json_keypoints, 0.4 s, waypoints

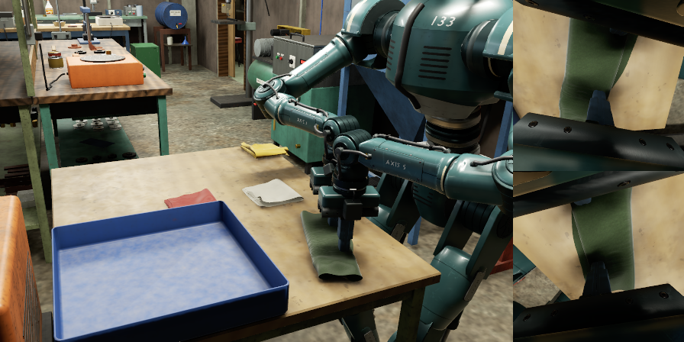R 307 6 31, 0 -1 -100, 93 -38 0, 0. L 351 104 31, 0 0 -100, -92 39 0, 0. Base. Camera 891 757 518, -43 -83 -37, -89 45 2
{"right": {"points": [307.4, 7.6, 150.7, 297.8, 10.3, 30.7, 316.3, 2.7, 30.7]}, "left": {"points": [350.9, 103.8, 150.6, 341.7, 108.1, 30.6, 360.1, 100.3, 30.5]}, "base": [0.0, 0.0, 0.000]}

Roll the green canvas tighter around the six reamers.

{"right": {"points": [307.5, 7.4, 148.5, 295.9, 11.1, 28.5, 318.6, 1.8, 28.5]}, "left": {"points": [351.2, 104.0, 149.5, 341.6, 108.5, 29.5, 361.0, 100.2, 29.5]}, "base": [0.1, 0.0, 0.000]}
